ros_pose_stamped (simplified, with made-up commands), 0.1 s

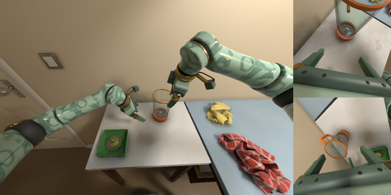R 468 -135 269, 32 7 -94, -90 34 -28, 110. L 503 20 110, 19 -52 -84, -94 -33 0, 110. Base. Camera 140 -4 550, 74 -3 -67, -5 -100 0
right_pose: {position: {x: 0.4677, y: -0.1351, z: 0.2692}, orientation: {x: -0.571, y: 0.803, z: -0.065, w: 0.156}}
right_gripper: {position: 0.1100}
left_pose: {position: {x: 0.5025, y: 0.0199, z: 0.1099}, orientation: {x: 0.781, y: -0.554, z: 0.235, w: 0.164}}
left_gripper: {position: 0.1099}
base: {forward: 0.0000, left: 0.0000, turn_left: 0.000}

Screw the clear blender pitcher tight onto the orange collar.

finished: true
